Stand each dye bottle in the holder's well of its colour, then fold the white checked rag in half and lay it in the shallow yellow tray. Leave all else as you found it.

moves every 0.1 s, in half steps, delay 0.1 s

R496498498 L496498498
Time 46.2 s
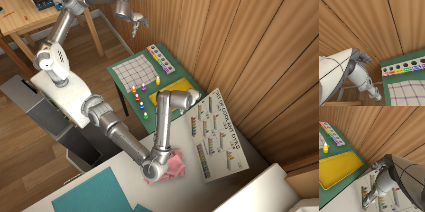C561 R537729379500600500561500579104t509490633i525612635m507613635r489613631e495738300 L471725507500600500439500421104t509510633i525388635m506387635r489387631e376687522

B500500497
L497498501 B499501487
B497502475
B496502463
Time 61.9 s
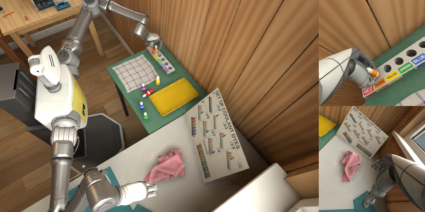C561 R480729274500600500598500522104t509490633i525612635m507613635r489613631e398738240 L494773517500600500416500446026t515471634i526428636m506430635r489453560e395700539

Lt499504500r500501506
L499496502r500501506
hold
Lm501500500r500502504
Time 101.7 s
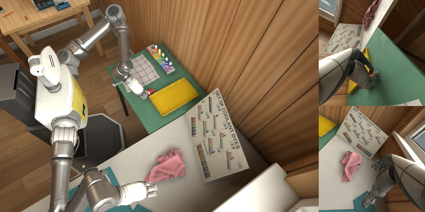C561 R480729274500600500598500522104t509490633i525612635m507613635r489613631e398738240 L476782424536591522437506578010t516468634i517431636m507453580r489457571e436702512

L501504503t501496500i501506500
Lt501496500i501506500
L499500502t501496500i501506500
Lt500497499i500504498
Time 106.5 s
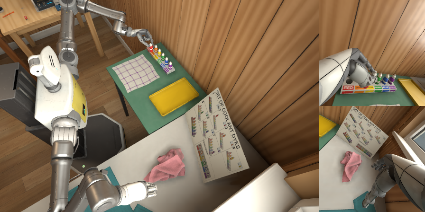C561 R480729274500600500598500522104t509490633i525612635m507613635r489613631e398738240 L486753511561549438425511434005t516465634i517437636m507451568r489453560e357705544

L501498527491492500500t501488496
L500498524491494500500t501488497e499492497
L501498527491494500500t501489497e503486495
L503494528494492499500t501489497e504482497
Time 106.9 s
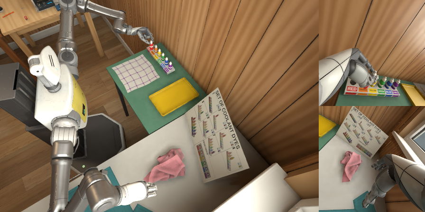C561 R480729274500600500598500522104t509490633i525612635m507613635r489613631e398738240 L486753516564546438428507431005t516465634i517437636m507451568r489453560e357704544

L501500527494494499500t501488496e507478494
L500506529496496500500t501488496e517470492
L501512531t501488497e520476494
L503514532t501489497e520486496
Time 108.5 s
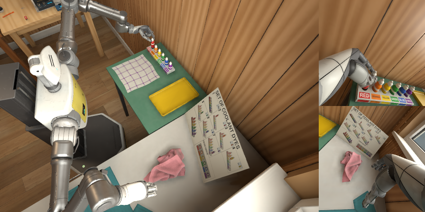C561 R480729274500600500598500522104t509490633i525612635m507613635r489613631e398738240 L488762528566544439430504428005t516465634i517437636m507451568r489453560e360703544

L500512500t501488496
L498510499t501488496
L498508499t500489497
L498506499t500489497
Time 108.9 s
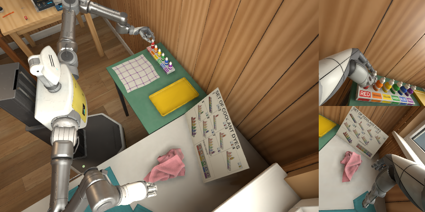C561 R480729274500600500598500522104t509490633i525612635m507613635r489613631e398738240 L488764528566543438430504428005t516465634i517437636m507451568r489453560e360706545

L498504499t500489497
Lt501488497
Lt501488497
Lt501488497
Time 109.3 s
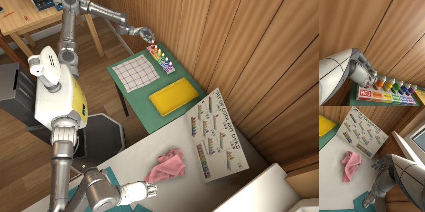C561 R480729274500600500598500522104t509490633i525612635m507613635r489613631e398738240 L488764528566543438430504428005t516465634i517437636m507451568r489453560e360707545

Lt500488496
Lt500489496
L497502501t500489496
L497508501t500489497
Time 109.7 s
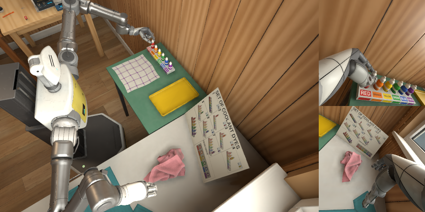C561 R480729274500600500598500522104t509490633i525612635m507613635r489613631e398738240 L488765528566543438430504428005t516465634i517437636m507451568r489453560e360707545

L498512499t500488497
L498514499t500489497
L498510499t500495499i501505499
L500506500t500500499i500499500
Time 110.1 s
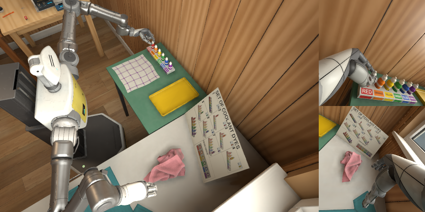C561 R480729274500600500598500522104t509490633i525612635m507613635r489613631e398738240 L488767528566543438430504428005t516465634i517437636m507451568r489453560e360710545

Lt500501500
Lt500501500
Lt500501500i500499500
Lt500501500
Lt499505500i499494500m500500501r500501501
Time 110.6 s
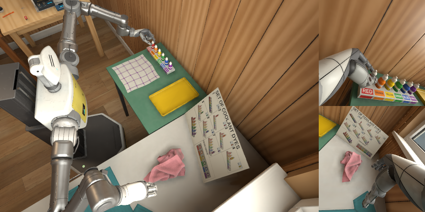C561 R480729274500600500598500522104t509490633i525612635m507613635r489613631e398738240 L488768528566543438430504428008t516467634i517435636m507451568r489453560e360710546

Lt499509500i499490499m500501505r500502505
Lm500501504r500501506
Lt500504500m500501508r500501506
Lt500500501i500498500m500500505r500501506
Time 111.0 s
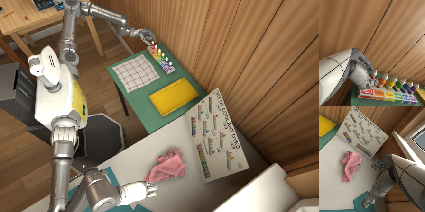C561 R480729274500600500598500522104t509490633i525612635m507613635r489613631e398738240 L488768528566543438430504428020t514475634i516425635m507453573r489455566e360710546

Lt500499500m500499504
Ri498500500m499490500r500496501 Lm500500502r500501503
Ri495500500m498463491r499475498 Lm500500502
Ri493500500m499442467r499439478 Lm499500502
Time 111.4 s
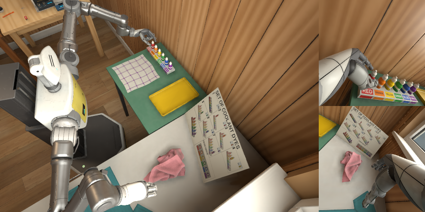C561 R480729274500600500598500522099t509490633i523612635m505597634r488604632e398738240 L488768528566543438430504428020t514474634i516424635m507453578r489457571e360710546

Ri494500499m501450450r500438450 Lm499500502
Rm501474461r502463445 Lm500500502
Rm501493482r502491464
Rm501498493 Lm500500501
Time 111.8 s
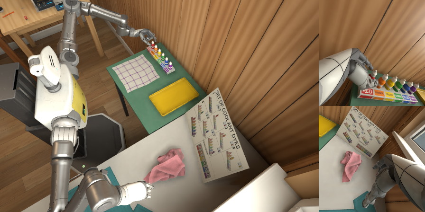C561 R480729274500600500598500522071t509490633i517608636m506547586r489544575e398738240 L488768528566543438430504428020t514474634i516424635m507453580r489457571e360710546

Rm500500495r500500496
R500498504m500500496 L496494500
R504498520 L491480505503498499500
R512500541500498500500 L490464502507496499500t500504500i500497500
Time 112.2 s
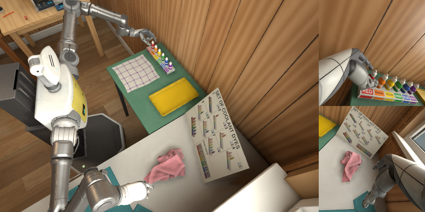C561 R480729276500600500598500522071t509490633i517608636m506547581r489544571e398737240 L488766528566543439431504428020t514474634i516424635m507453580r489457571e359709545

R525502569 L493452490512494499500t499507500i500493500
R536502589500496500500 L498452475517492501500t499510500i500490500
R541506601501494498500 L504466453523488507500t498511500i499489500
R537508590 L507482443526488510500i500492500
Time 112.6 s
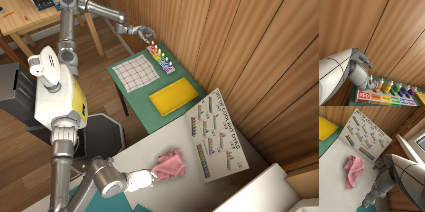C561 R486729291499600499597501524071t509490633i517608636m506547581r489544571e404726241 L487758525569550448435511425032t513482634i516416635m507453580r489457571e358704544

R520504551e524470509 L503492464
Re522512504 L499496488505498503500
Re526538501
Re530538503 L498498499e501506503
